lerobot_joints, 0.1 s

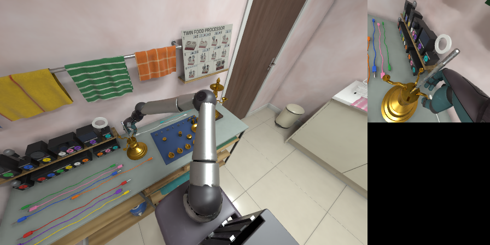R joints 34 65 67 88 -55 32 -3, 625 148 1006, -6 7 -100, 73 68 1, 25, tips 15 27 125, 24 66 126, 6 67 126, -10 40 66, -22 39 60. Torso joints 771. Base. Camera 11 113 1656, 58 -35 -74, -52 -86 0
{"j1.pos": 34.5, "j2.pos": 65.3, "j3.pos": 66.5, "j4.pos": 87.9, "j5.pos": -55.3, "j6.pos": 32.3, "j7.pos": -2.7, "grip.pos": 26, "thumb_x.pos": 14.6, "thumb_y.pos": 27.0, "thumb_z.pos": 124.5, "index_x.pos": 23.7, "index_y.pos": 66.2, "index_z.pos": 125.8, "middle_x.pos": 6.3, "middle_y.pos": 66.9, "middle_z.pos": 125.9, "ring_x.pos": -9.8, "ring_y.pos": 39.9, "ring_z.pos": 66.2, "little_x.pos": -21.6, "little_y.pos": 38.8, "little_z.pos": 59.7, "t1.pos": 770.7, "forward.pos": 0.0, "left.pos": 0.0, "turn_left.pos": 0.0}

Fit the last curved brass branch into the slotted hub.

{"j1.pos": 39.9, "j2.pos": 62.9, "j3.pos": 67.8, "j4.pos": 89.3, "j5.pos": -53.8, "j6.pos": 33.3, "j7.pos": -2.2, "grip.pos": 26, "thumb_x.pos": 14.5, "thumb_y.pos": 26.5, "thumb_z.pos": 124.5, "index_x.pos": 23.6, "index_y.pos": 66.9, "index_z.pos": 125.8, "middle_x.pos": 6.3, "middle_y.pos": 67.1, "middle_z.pos": 125.8, "ring_x.pos": -9.8, "ring_y.pos": 39.8, "ring_z.pos": 66.2, "little_x.pos": -21.4, "little_y.pos": 38.8, "little_z.pos": 59.7, "t1.pos": 770.2, "forward.pos": -0.1, "left.pos": 0.0, "turn_left.pos": 0.0}
